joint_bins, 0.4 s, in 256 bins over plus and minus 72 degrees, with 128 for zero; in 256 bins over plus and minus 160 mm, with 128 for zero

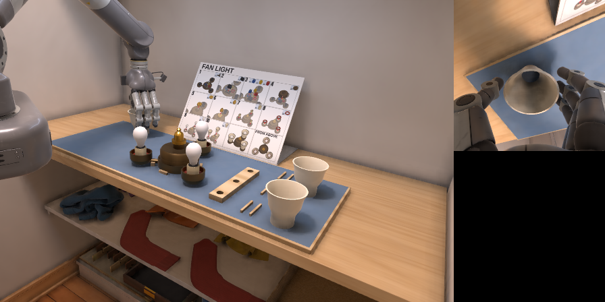R joints -61 60 -30 71 13 67 103, 548 475 75, 0 0 -100, -7 -100 0, 103, tips 0 -64 176, 30 62 178, 0 62 178, -30 62 178. Torso joints 791. Base. Camera 77 -646 440, 57 73 -38, 80 -60 6

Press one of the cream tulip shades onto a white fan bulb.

128 128 128 128 128 128 128 133 128 138 128 128 117 128 128 118 128 128 117 128 128 128 128 128
